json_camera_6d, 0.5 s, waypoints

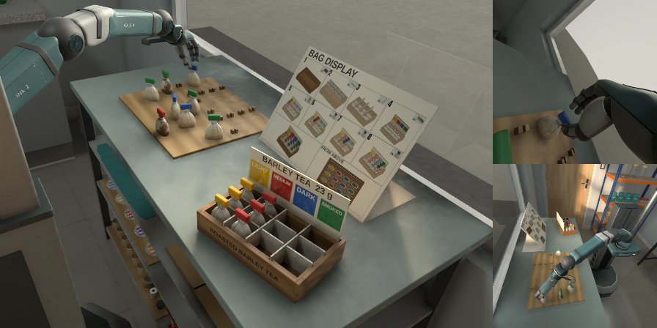R -193 -361 1449, 23 69 68, 28 -72 64, 31, tips 15 24 124, 21 70 125, 4 70 125. Base. Camera 642, 5 -82 -57
{"arm": {"position": [-0.193, -0.361, 1.449], "rotation": [-0.934, -0.046, 0.355, 0.278, -0.719, 0.637], "gripper": 0.031, "thumb": [0.015, 0.024, 0.124], "index": [0.021, 0.070, 0.125], "middle": [0.004, 0.070, 0.125]}, "base": [0.000, 0.000, 0.000]}

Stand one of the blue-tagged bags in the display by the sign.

{"arm": {"position": [-0.189, -0.349, 1.461], "rotation": [-0.932, -0.049, 0.358, 0.283, -0.716, 0.639], "gripper": 0.020, "thumb": [0.015, 0.029, 0.124], "index": [0.021, 0.063, 0.125], "middle": [0.004, 0.061, 0.125]}, "base": [0.000, 0.000, 0.001]}
